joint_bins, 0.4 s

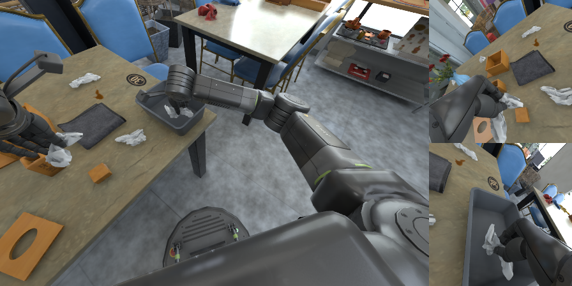R joints 78 18 -71 95 38 -85 62, 570 -6 60, 0 0 -100, 99 12 0, 0, tips 15 38 125, 21 50 126, 3 47 126, -12 48 122, -28 49 109. L joints 133 57 -110 133 79 -105 121, 406 279 191, 0 0 -100, -62 -78 0, 0, tips 16 -40 125, 22 -53 126, 3 -47 125, -12 -47 122, -28 -49 109. Torso joints 190. Base. Camera 140 -20 497, 48 -18 -86, -27 -96 4

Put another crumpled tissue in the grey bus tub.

129 128 129 129 129 126 128 182 125 76 139 129 171 134 127 163 131 128 156 128 128 154 128 128 127 128 128 128 128 128 1 128 128 128 128 128 128 128 128 128 128 128 128 128 128 128 128 128 128 128
